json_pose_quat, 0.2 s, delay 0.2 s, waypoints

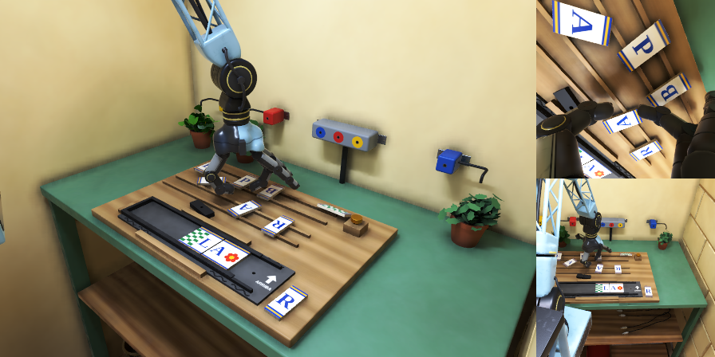R 643 33 876, 4 -1 -100, 94 -35 4, 35, tips 0 -30 157, 30 124 157, 0 28 160, -30 124 157. Camera 231 -704 1330, 49 75 -45, 84 -55 1
{"arm": {"position": [0.643, 0.033, 0.876], "rotation": [0.016, 0.821, 0.571, 0.013], "gripper": 0.035, "thumb": [0.000, -0.030, 0.157], "index": [0.030, 0.124, 0.157], "middle": [0.000, 0.028, 0.160], "ring": [-0.030, 0.124, 0.157]}}

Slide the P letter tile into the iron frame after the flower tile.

{"arm": {"position": [0.664, 0.067, 0.876], "rotation": [0.014, 0.916, 0.400, 0.008], "middle": [0.000, 0.028, 0.161]}}
